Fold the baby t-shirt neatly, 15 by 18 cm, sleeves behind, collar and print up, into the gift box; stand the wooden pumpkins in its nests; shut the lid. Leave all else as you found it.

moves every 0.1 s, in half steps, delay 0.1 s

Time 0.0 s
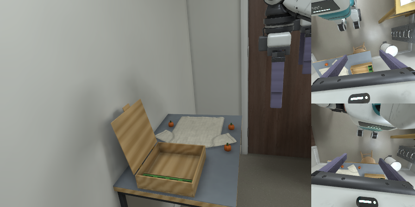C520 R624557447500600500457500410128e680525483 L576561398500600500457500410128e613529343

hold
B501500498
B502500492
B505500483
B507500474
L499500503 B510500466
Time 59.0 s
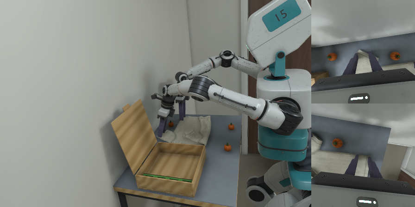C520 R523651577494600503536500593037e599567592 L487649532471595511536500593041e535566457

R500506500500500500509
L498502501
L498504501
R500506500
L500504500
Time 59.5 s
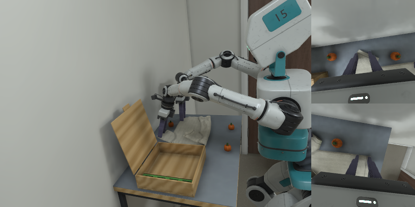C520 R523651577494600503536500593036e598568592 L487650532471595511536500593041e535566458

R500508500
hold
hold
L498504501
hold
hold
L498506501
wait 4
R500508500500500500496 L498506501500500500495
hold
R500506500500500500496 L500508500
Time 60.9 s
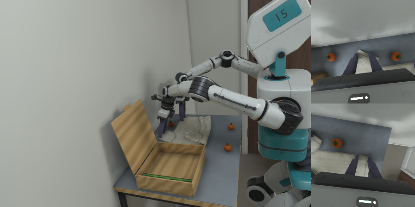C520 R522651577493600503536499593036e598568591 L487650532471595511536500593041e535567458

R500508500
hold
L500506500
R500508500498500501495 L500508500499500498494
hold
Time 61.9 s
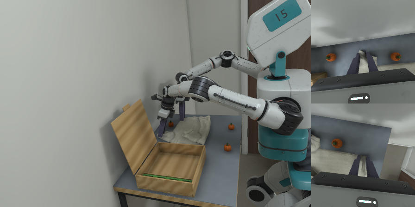C520 R522651577493600503536500593023e598568592 L487650532470595511536500593025e535567458

hold
R500508500500500500495 L500506500499500498495
hold
R499508498 L499508498
hold
R501508497500500500495 L499508498500500500494
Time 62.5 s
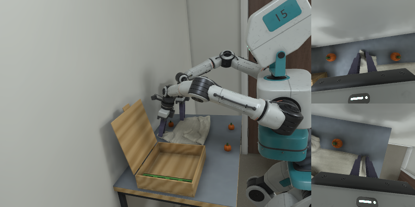C520 R522651577493600503536500593018e598568591 L487650532471595511536500593021e535567458

hold
hold
R500510500497500499500
R499510498497500499496 L499508498497500499495
hold
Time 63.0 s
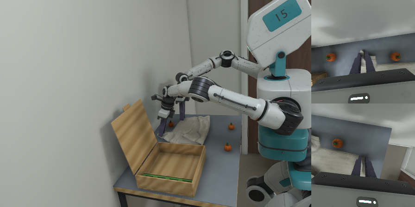C520 R522651576493600503536500593014e598568591 L487650532471595512536500593015e535567458

R501508497
hold
R501510497499500498497 L498510501500500500497
hold
L499508498
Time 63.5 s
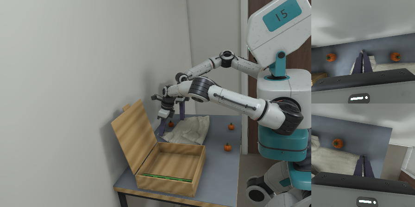C520 R522651576493600503536500593005e598568591 L487650532471595512536500593005e535567458

hold
R499508498
hold
hold
L499510498
hold
hold
R501510497 L499508498
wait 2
R500508500 L499510498
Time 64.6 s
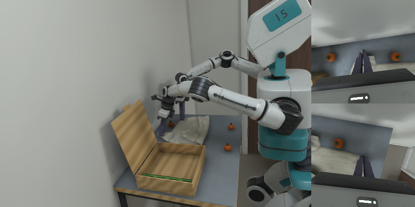C520 R522651576493600503536500593005e598568591 L487650532471595512536500593005e535567458

hold
hold
hold
R500510500 L499508498
hold
L499510498
hold
hold
hold
hold
hold
hold
hold
hold
hold
L499508498
hold
L499510498
R502508499
hold
R500510500
hold
hold
hold
hold
hold
L499508498
hold
L499510498
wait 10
L499508498
hold
R499508498 L499510498
hold
R499510498
hold
hold
hold
hold
R501504497501500502500 L501500497
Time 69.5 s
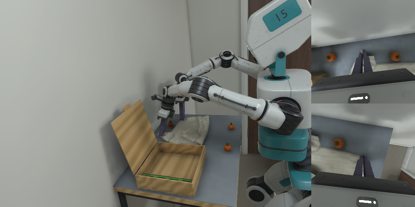C520 R522651576493600503536500593005e598568591 L487650532471595512536500593005e535567458

R501500497500500504500 L503490497498500501500
R502496499500500506500 L505482496
R502492499503500507500 L505478496499500503495
R502490499503500507500 L507480497501500502500
R502492499503500507500 L509482497501500504500
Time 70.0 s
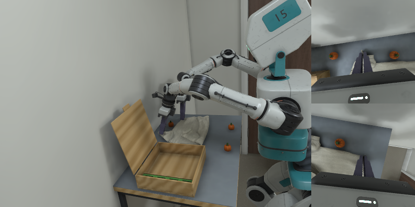C520 R522650575488599505536500593005e600566592 L488647531469595511536501593005e536565457

R502494499503500509500 L509484495501500504500
R502494499504500511500 L511484494502500506500
R504494499504500511500 L512486493503500507500
R504494499505500513500e520492514 L513484495503500509500e504482482
R504496499505500513500 L515484494503500509500e503486480
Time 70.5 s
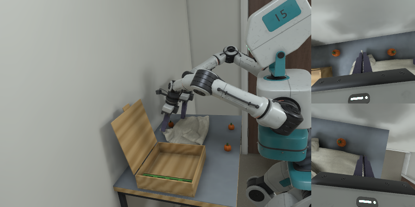C520 R523648575478597508536500593005e605562594 L491642530464592513536501593004e537559453

R506494498505500513500e521498516 L517486494503500509500e505484479
R506494498506500515500 L516488492504500511500e508480482
R504496499506500515500 L516488492505500513500e512478485
R506498498505500513500 L518492491504500511500e510482486
R506498498505500513500e517498511 L519494493503500509500e506488487
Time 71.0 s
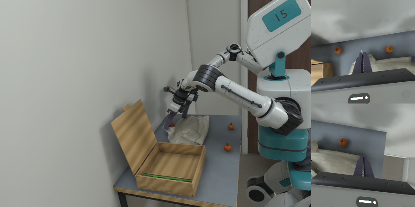C520 R524647574465593513536500593005e610560598 L496638528454587517536501593004e539554447

R504498499506500515500e514506514 L519494493504500511500e504492488
R503498497506500515500 L519496493504500511500e502492489
R506496498505500513500e513506512 L520498490504500511500e505490492
R506496498505500513500e512512515 L520498490504500511500e511486496
R506498498505500513500e509514514 L521498492503500509500
